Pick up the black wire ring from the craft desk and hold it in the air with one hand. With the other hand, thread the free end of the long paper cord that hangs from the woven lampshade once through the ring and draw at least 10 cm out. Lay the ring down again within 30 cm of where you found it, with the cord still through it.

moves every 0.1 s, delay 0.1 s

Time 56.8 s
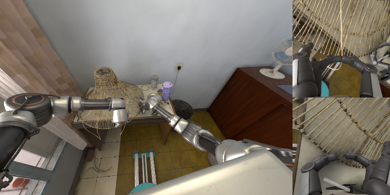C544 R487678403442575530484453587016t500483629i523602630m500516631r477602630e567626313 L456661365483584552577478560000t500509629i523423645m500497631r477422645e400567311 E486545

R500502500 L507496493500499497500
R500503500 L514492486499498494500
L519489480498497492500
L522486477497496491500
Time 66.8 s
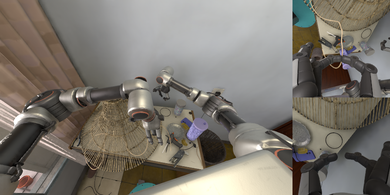C544 R537642400500600500449500586016t500482629i523602630m500516631r477602630e591595335 L516611319532593520511476596000t500509629i523423645m500497631r477422645e415568316 E486545

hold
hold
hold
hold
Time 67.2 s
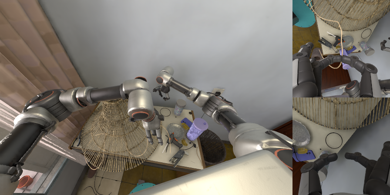C544 R537642400500600500449500586016t500482629i523602630m500516631r477602630e592595335 L516611319532593520511476596000t500509629i523423645m500497631r477422645e415568316 E486545

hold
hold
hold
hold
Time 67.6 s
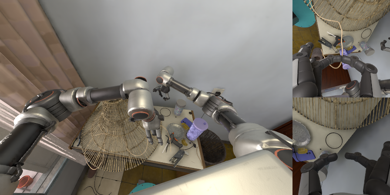C544 R537642400500600500449500586016t500482629i523602630m500516631r477602630e592595335 L516611319532593520511476596000t500509629i523423645m500497631r477422645e415568316 E486545

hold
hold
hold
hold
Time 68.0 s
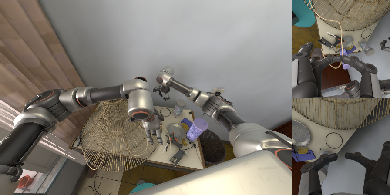C544 R537642400500600500449500586016t500482629i523602630m500516631r477602630e592595335 L516611319532593520511476596000t500509629i523423645m500497631r477422645e415568316 E486545

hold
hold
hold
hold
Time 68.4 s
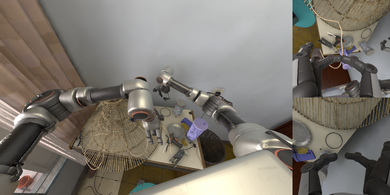C544 R537642400500600500449500586016t500482629i523602630m500516631r477602630e592595335 L516611319532593520511476596000t500509629i523423645m500497631r477422645e415568316 E486545

R501513501
R502526502
R503535503
R504540504
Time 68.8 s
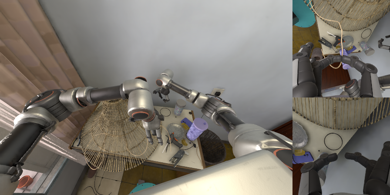C544 R538649401500600500449500586016t500482629i523602630m500516631r477602630e591597334 L516611319532593520511476596000t500509629i523423645m500497631r477422645e415568316 E486545

R504542504
R504542504
R503539503
R503535502
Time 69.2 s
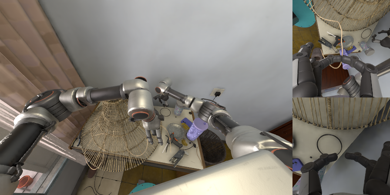C544 R539668403500600499449501586016t500482629i523602630m500516631r477602630e587602332 L516611319532593520511476596000t500509629i523423645m500497631r477422645e415568316 E486545

R503528503
R502522502
R501512501
hold
